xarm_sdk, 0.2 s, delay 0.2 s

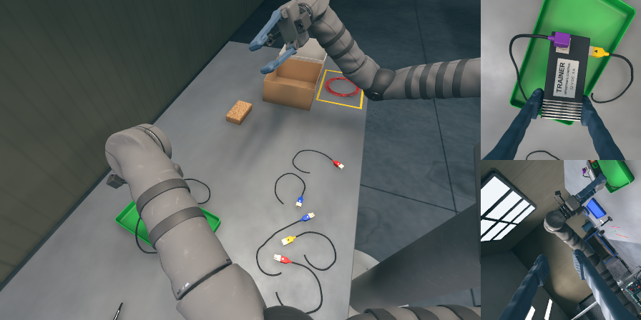R 600 -16 358, 7 99 -10, -51 -6 -86, 40. L 657 303 84, -1 -4 -100, 25 -97 3, 56. Camera 387 438 613, 34 -53 -78, -86 -50 -3
right.set_servo_cartesian([599.9, -16.1, 357.9, -96.9, 30.2, -7.3])
right.set_gripper_position(274)
left.set_servo_cartesian([657.2, 303.5, 84.3, 178.0, 0.8, 14.6])
left.set_gripper_position(380)

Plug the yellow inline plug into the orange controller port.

right.set_servo_cartesian([599.6, -16.3, 358.0, -96.9, 30.2, -7.2])
left.set_servo_cartesian([684.8, 309.0, 58.7, 181.5, 1.6, 17.0])
left.set_gripper_position(321)
